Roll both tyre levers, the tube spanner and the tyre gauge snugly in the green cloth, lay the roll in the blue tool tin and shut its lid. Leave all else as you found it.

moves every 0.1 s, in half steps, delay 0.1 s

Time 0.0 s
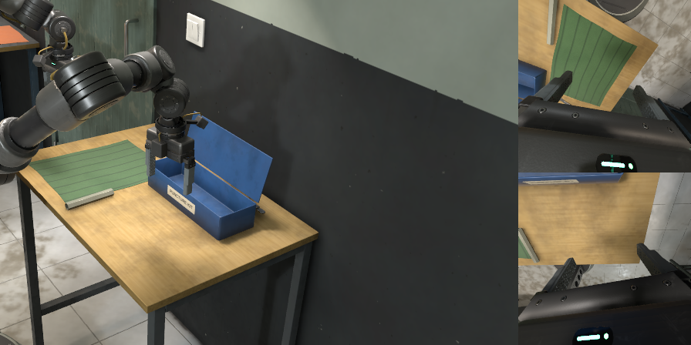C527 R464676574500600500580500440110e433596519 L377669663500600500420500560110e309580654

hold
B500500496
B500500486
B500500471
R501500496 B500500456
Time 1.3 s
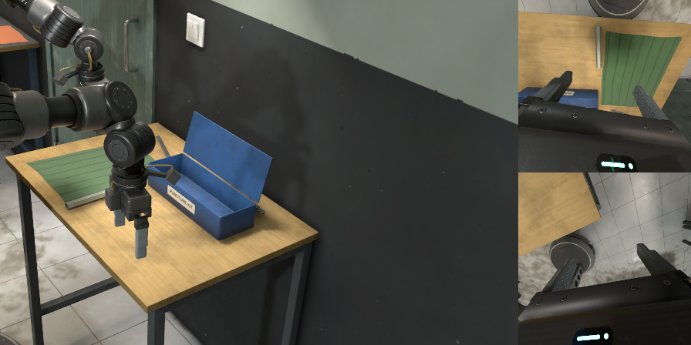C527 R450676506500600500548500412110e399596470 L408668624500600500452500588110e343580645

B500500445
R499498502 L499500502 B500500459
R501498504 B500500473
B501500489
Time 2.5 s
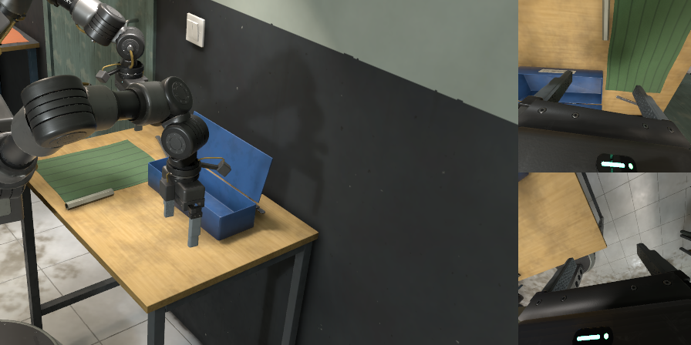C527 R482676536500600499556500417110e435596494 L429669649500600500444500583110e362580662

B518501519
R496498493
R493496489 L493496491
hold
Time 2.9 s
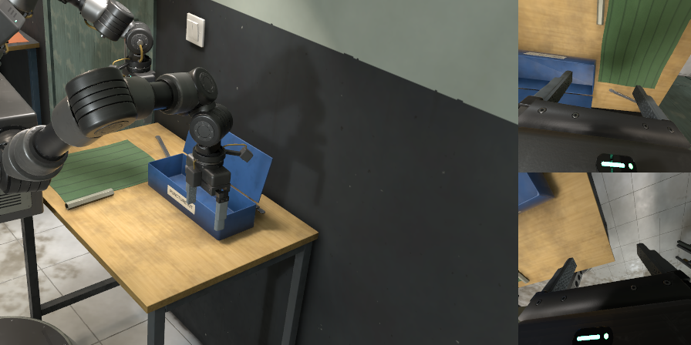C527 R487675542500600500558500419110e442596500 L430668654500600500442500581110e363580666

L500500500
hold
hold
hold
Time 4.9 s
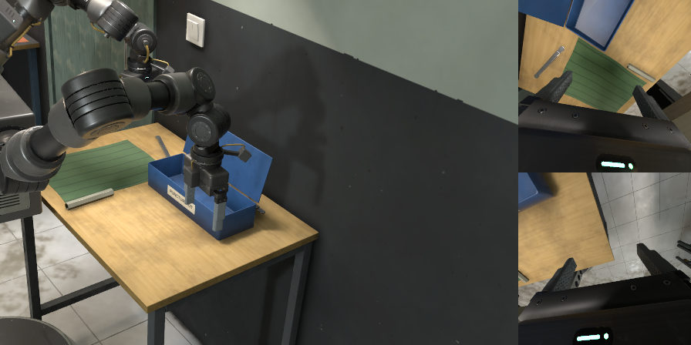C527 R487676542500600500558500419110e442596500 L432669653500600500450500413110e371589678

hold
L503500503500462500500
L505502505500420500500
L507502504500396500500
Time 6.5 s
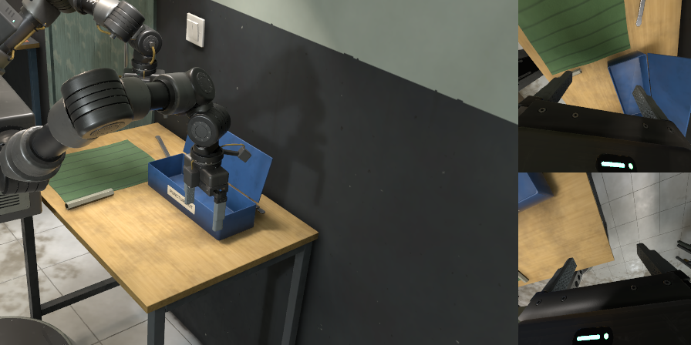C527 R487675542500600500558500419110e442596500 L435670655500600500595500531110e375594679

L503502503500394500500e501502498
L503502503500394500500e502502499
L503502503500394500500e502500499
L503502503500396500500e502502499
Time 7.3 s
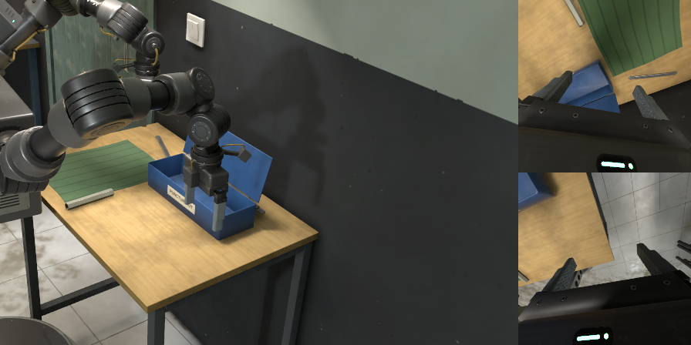C527 R487675542500600500558500419110e441596500 L437671656500600500480500598110e377596680

L504504507500428500497
L504506507500492500500
L505508509500558500494
L506508513500596500500e489486489
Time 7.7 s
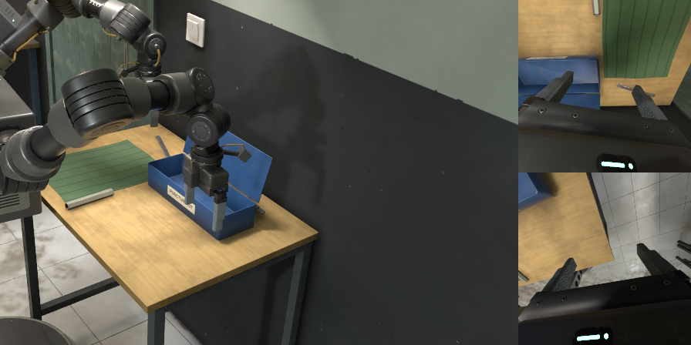C527 R487676542500600500558500419110e442596500 L438673658500600500468500595104e378596680

L506508513500606500497
L506508513500608500500
L506510513500606500500
L507512517500606500500
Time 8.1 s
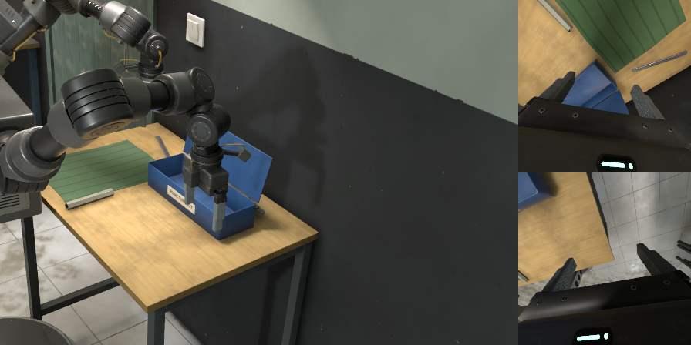C527 R487675542500600500558500419110e441596500 L439674660500600500539500592101e376594678

L507510517500606500495e492486488
L507510517500604500500e492486486
L505512517500604500497e492488486
L505514517500604500500e497498497
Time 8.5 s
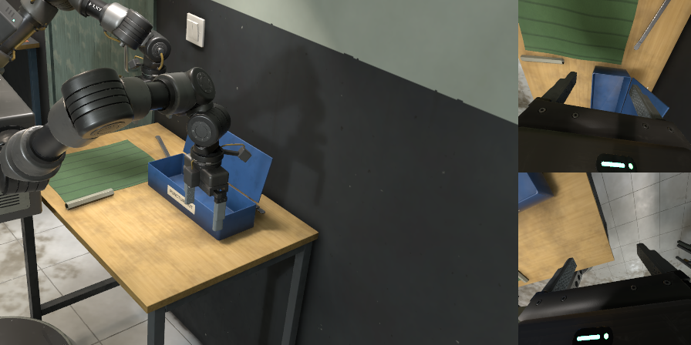C527 R487676542500600500558500419110e442596500 L440677664500600500590500544093e375592675

L505514519500608500497e502504506
L506514521500608500500e506510513
L506514523500604500500e507512517
L506514521500604500500e507514517
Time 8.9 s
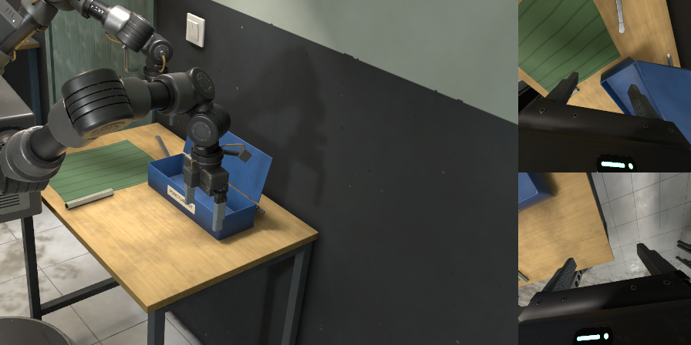C527 R487675542500600500558500419110e442596500 L441680668500600500596500473090e376593677

L506514521500606500495e506512515
L504516522500606500500e507514517
L504516524500606500497e505514519
L504516524500606500500e505516519
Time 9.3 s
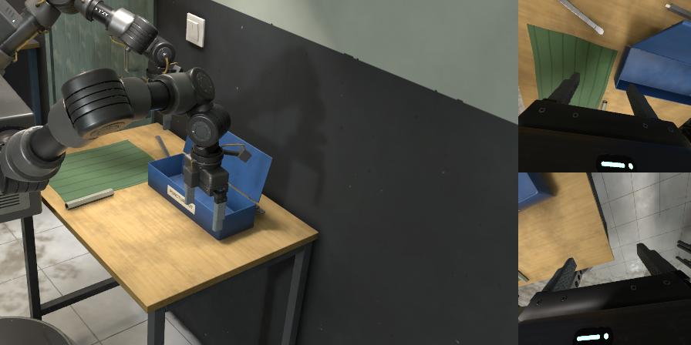C527 R487675542500600500558500419110e442596500 L442683672500600500554500416082e377596680

L504516524500606500497e504514515
L503516524500606500500e505514517
L503516524500606500497e505516519
L503516524500606500500e505516519
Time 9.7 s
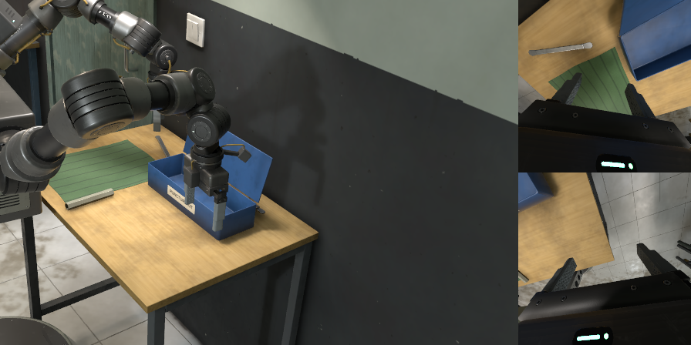C527 R487675542500600500558500419110e442596500 L443686677500600500485500401076e378599684

L503516526500606500500e505514517
L503516524500606500500e505516517
L503518524500604500495e505518519
L503518524500606500500e505518517
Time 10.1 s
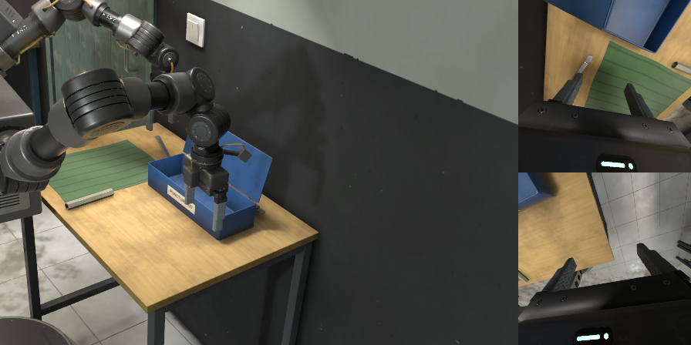C527 R487676542500600500558500419110e442596500 L443689682500600500423500436071e379602687

L503516526500606500497e504516515
L501516527500606500500e505516517
L500520531500596500488e502514516
L500536554500540500500e506528529
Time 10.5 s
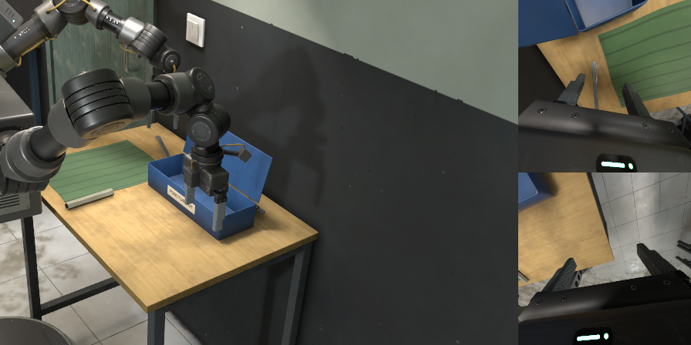C527 R487675542500600500558500419110e441596500 L444693687500600500400500501056e380605691

L501554581500480500489e507552550
L501562593500444500500e508572566
L497562594500440500495e505574563
L495548574500452500500e502556545
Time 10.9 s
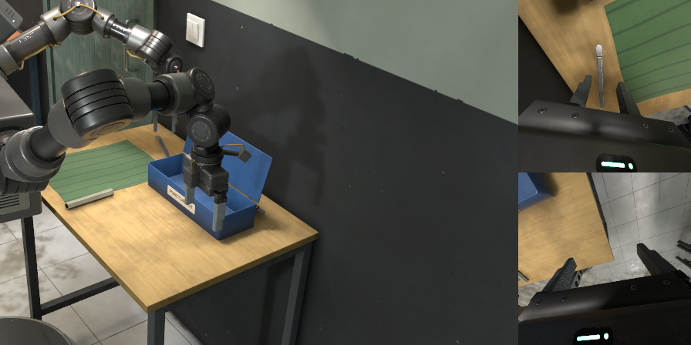C527 R487675542500600500558500419110e441596500 L444704703500600499402500478040e382617701

L495532551502466499500
L498516523502482499500
hold
hold
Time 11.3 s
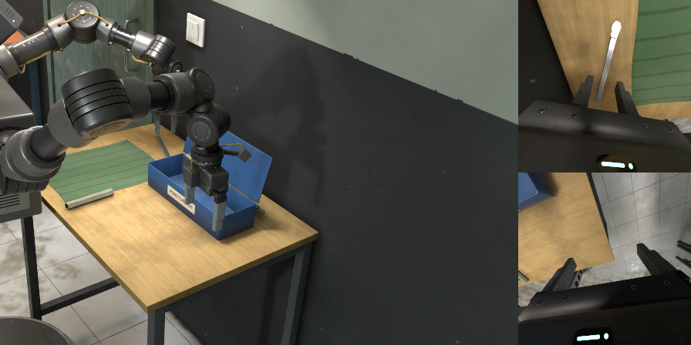C527 R487675542500600500558500419110e442596500 L443708710500600500407500463040e382622705

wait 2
R499500498
R499502496502500499500
R497506490504498501500
R494512487509498502500
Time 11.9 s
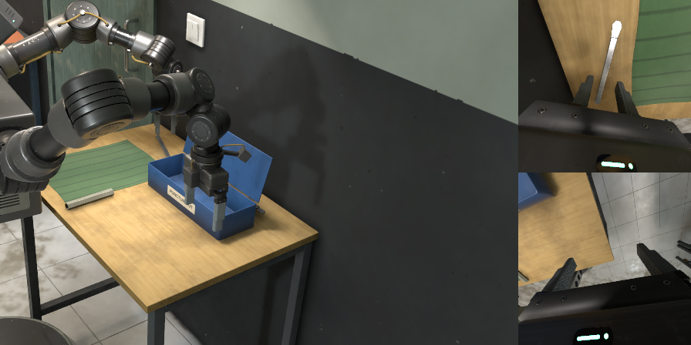C527 R487676542500600500559500419110e441597498 L443708710500600500407500463040e382622705

R493516483511496501500
R493522481513496503500
R490528480515494502500
R488534485519492503500e489550445
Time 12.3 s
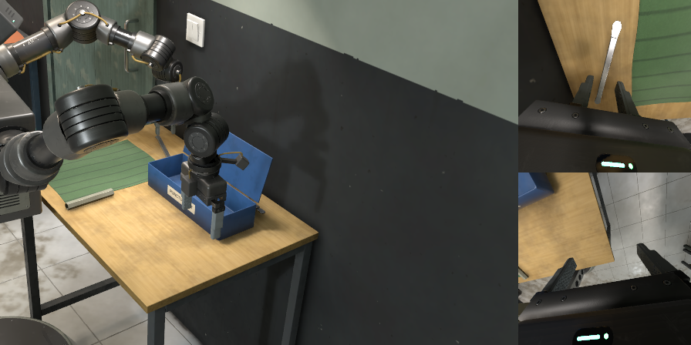C527 R486679538499600508561507421110e440604489 L443708710500600500407500463040e382622705

R485540490521488502500
R482548497524486504500
R479554508528482503500
R477558523530480504500
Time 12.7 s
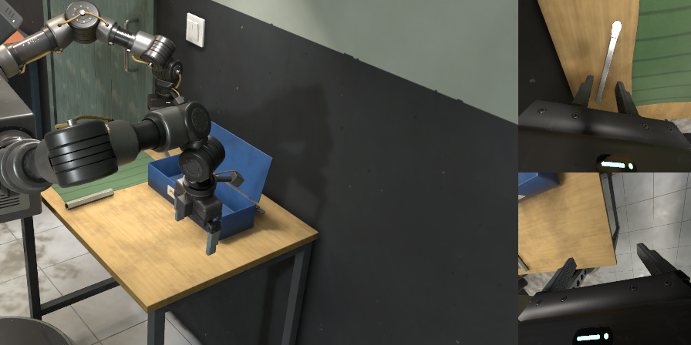C527 R483688537495597523567520428110e439618478 L443708710500600500407500463040e382622705

R476560540532474502500
R472560557534470501500e519610470 L498500501
R469556575535464499500e528620482
R464552595537460498500e539624498
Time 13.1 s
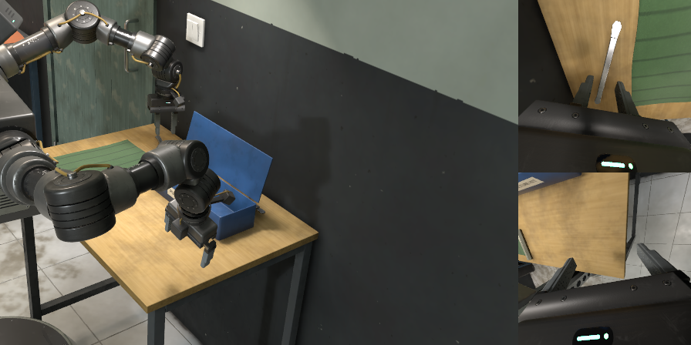C527 R478700545488590543578535448110e442640471 L443708710500600500407500463040e381622705

R460546613540454493500e548622516
R454534627539450491500e555616535
R447518639540446487500e567604554
R436506646538442486500e573590575
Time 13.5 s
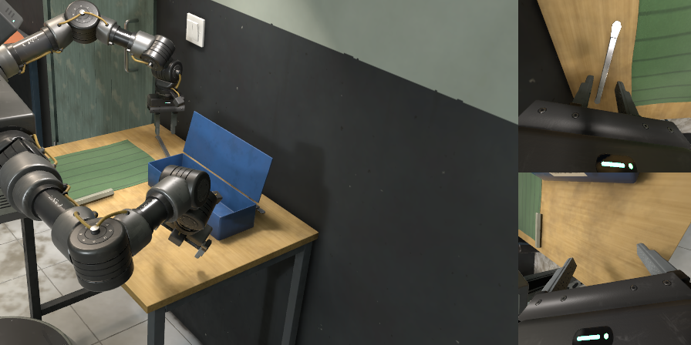C527 R469708568475577559590541486110e453663478 L443708710500600500407500463040e381622705

R427492651538436481500e578576595
R420480646537434477500e580556611
R406472642536430473500e581536627
R397466630533428468500e574512635
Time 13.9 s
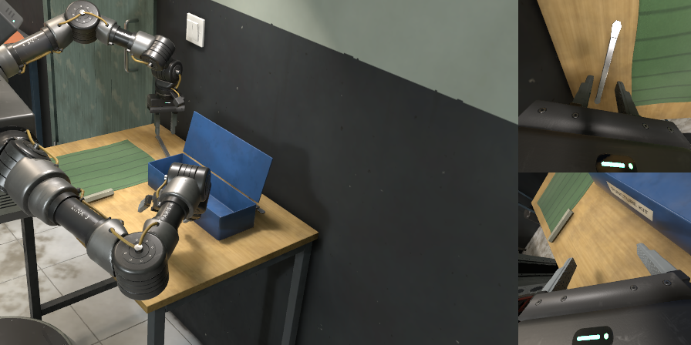C527 R455706597457566562590526535110e469675499 L443708710500600500407500463040e381622705

R393464615530428465500e569488645
R390464597527428463500e559466648
R389468580525428462500e547448647
R392476561520430459500e535430648
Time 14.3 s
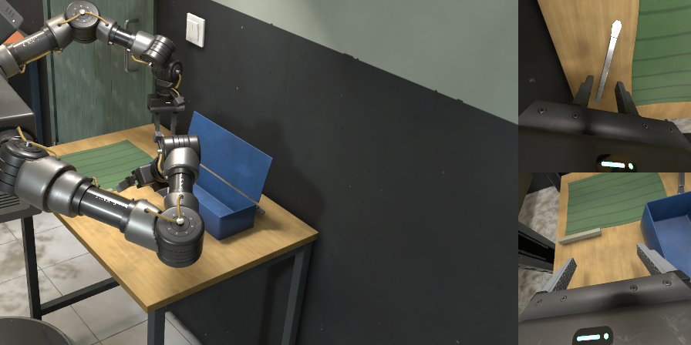C527 R433700619444566550563495577110e480670528 L443708710500600500407500463040e381622705

R394482546517430458500e519414646
R407492530515434456500e506404633
R419500516511436456500e491398627
R433510504508440454500e479394618
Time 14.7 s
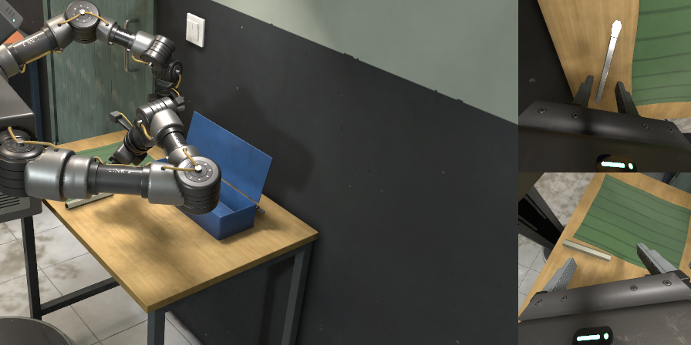C527 R413697627446578531517473595110e482651556 L443708710500600500407500463040e382622705

R447514496505444457500e466390603
R462518490501446458500e457392593
R475520486497452459500e451402584
R487520483498456461500e444410574
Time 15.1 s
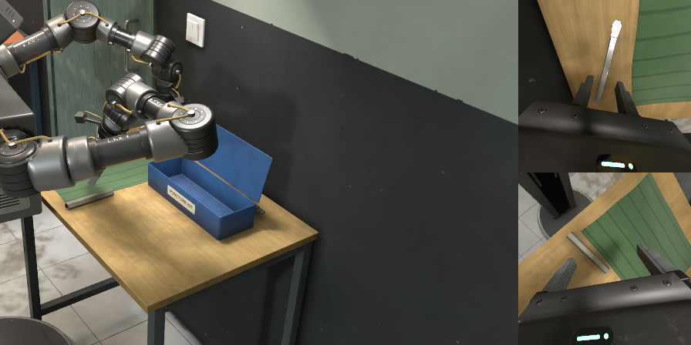C527 R404700626462591515471473592110e474631576 L443708710500600500407500463040e382622705

R497518480496460464500e442416562
R505516480495466466500e442424553
R510514483494470471500e444434546
R512512484495476474500e448444537
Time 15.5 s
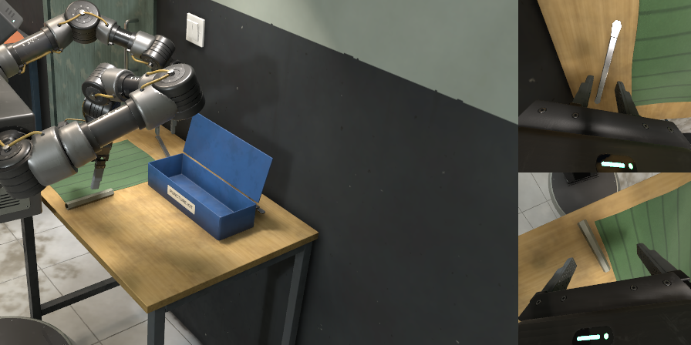C527 R403704623483598506443486581110e463616586 L443708710500600500407500463040e382622705

R513510488496480478500e454454529
R513506488495484483500e460466521
R510504491496488487500e469474517
R509502493497492490500e478482512
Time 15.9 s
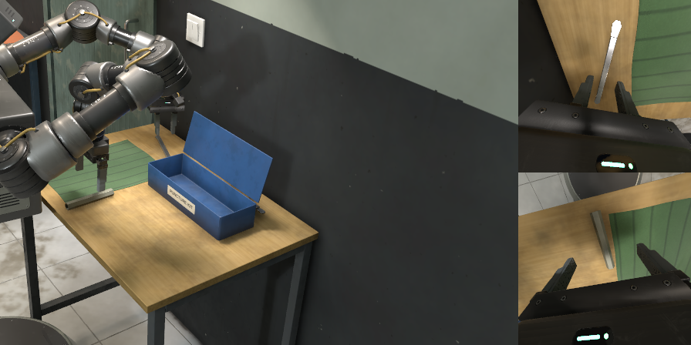C527 R406706620497600501432497573110e455608591 L443708710500600500407500463040e381622705

R503502497498496494500e488490508
R502500499
hold
hold
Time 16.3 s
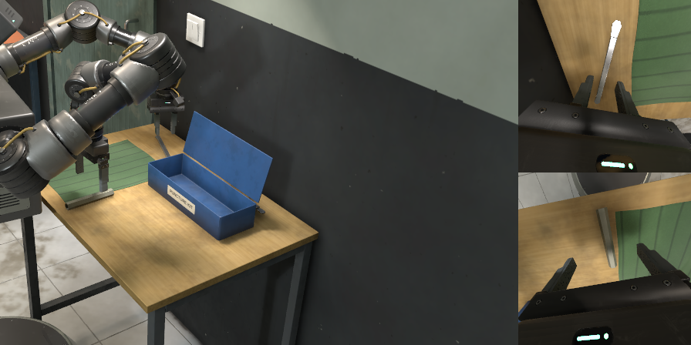C527 R406706620500600500430500571110e453607592 L443708710500600500407500463040e381622705

hold
R498520501500502500460 L500514500
R497540503500502500460 L500532500500502500500
R497558505500502500460 L498550501
R499562504500502500460 L499558502
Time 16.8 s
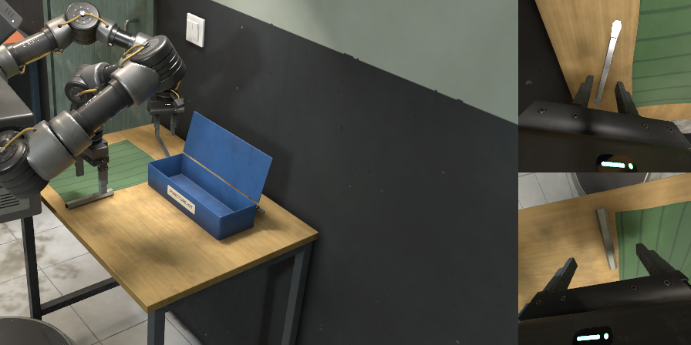C527 R406711620500600500430500572093e454612597 L443712710500600500407500464040e382625706

R498558501500502500460 L499554502e507544517
R498546501500502500468 L500542500e506540515
R498530501 L499526498
R500518500502500499460 L499514498
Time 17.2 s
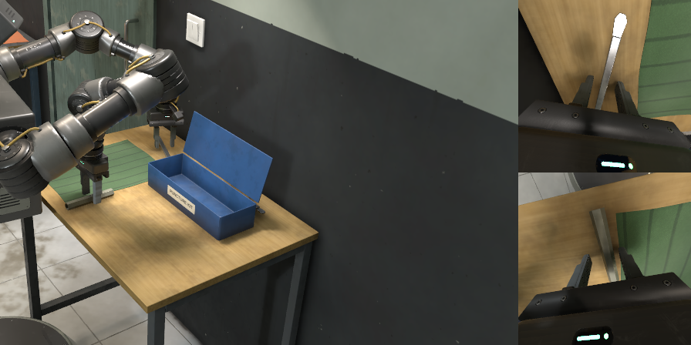C527 R406722620500600499431500573039e455621603 L443722711500600500407500464040e383632709

R499508498502500499461 L500508500
L500506500
hold
L498504501500500500460
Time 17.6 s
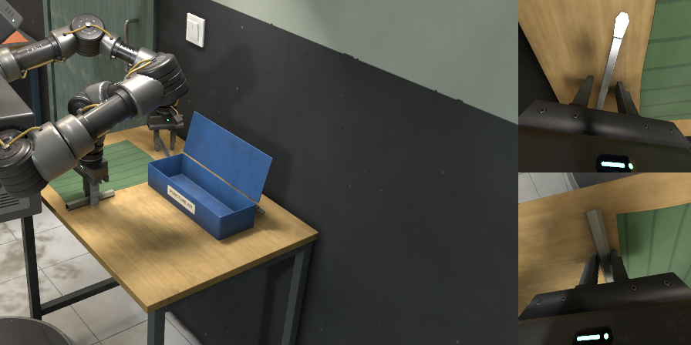C527 R406723620500600500431500573022e455622603 L443724710500600500407500464040e383633709

hold
hold
L500504500
hold
hold
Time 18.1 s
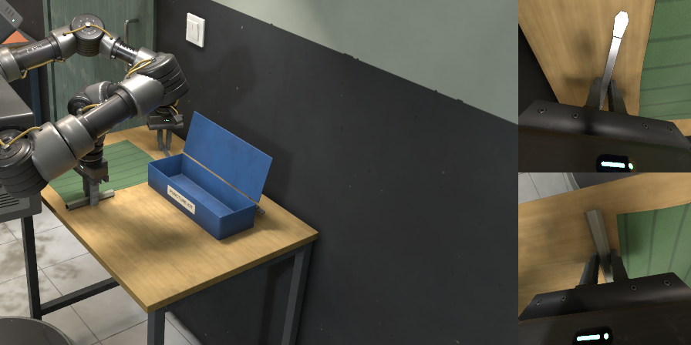C527 R406723620500600500431500573022e455622603 L443723711500600500407500464013e383633709

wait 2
L500486500
L499464498
L491436490500498500500
L479422475500494500500
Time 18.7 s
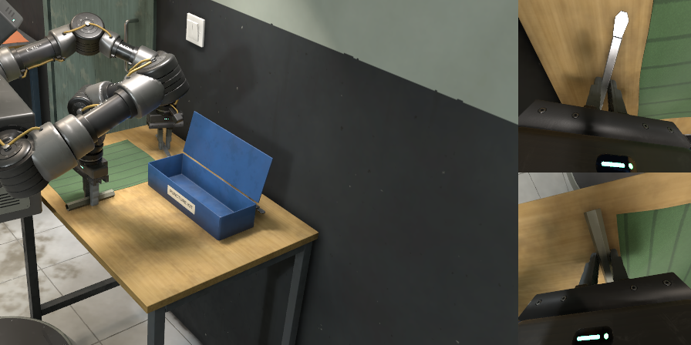C527 R406723620500600500431500573022e455622603 L443719710500600500407500464013e382629709

L454444453500488500500
L433474431500482500500
L422496420498478501500
L419498417498478501500
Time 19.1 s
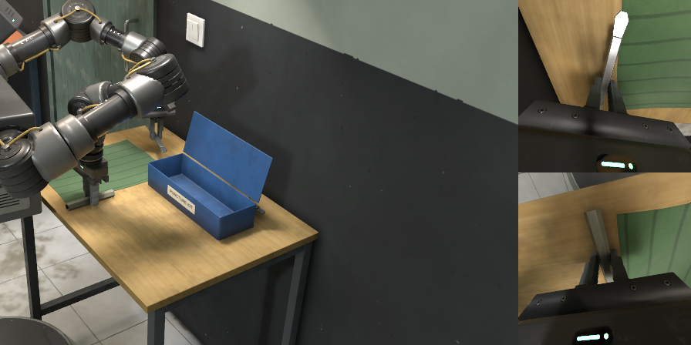C527 R406723620500600500431500573022e455622603 L433711700501600501411501455013e374622714

L418498415499478502500
L419500417501478502500
L424508421499478502500e491496505
L433520429498480501500
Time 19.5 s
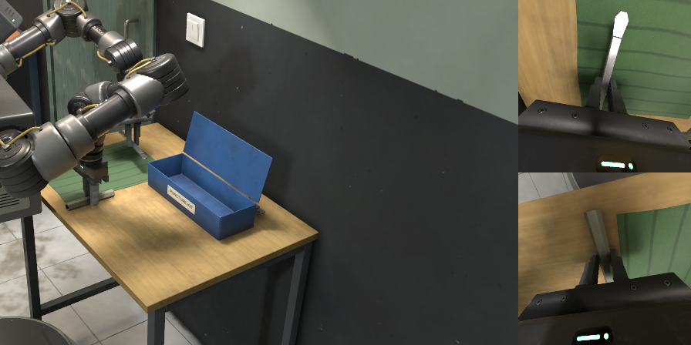C527 R406723620500600500431500573022e455622603 L417710684500600501418501442013e370621717

L456542454
L479558475
L494558493
L499542498500500500510
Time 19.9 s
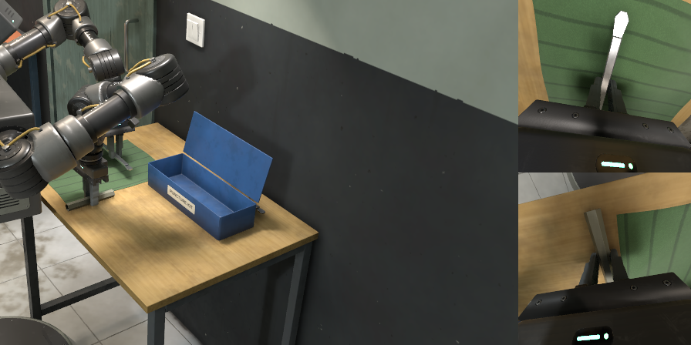C527 R406723620500600500431500573022e455622603 L410719676500600500422500437013e372627718

L500520500500500500506
L500506500
hold
hold
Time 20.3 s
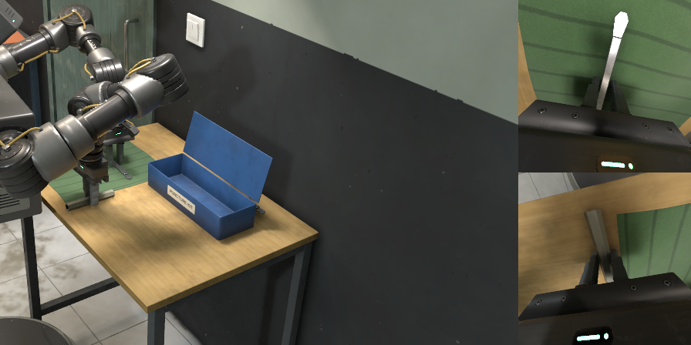C527 R406723620500600500431500573022e455622603 L410723676500600500423500437019e373629718

hold
L500480500
R500498500 L506462500498498499500
R500480500 L537456506489498491500
R501458504500502500500 L572466513476498482504
